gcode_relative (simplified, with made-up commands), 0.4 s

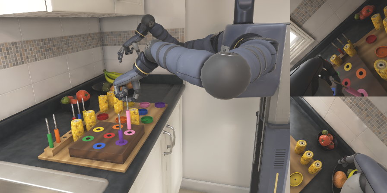R 544 -283 246, 0 0 -100, 100 0 0, 96, tips 15 -12 123, 23 106 124, 6 106 125, -10 40 66, -21 39 60. L 500 199 166, 10 1 -99, -97 23 -10, 0, tips 18 -36 105, 19 -53 108, 7 -44 65, -10 -42 58, -22 -41 52. Base. Camera 353 971 437, 9 -95 -31, -100 -8 -6

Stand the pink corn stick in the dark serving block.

T2 G91 G1 X-0.2 Y0.4 Z-23.1 A0.0 B0.0 C0.0 S0.4
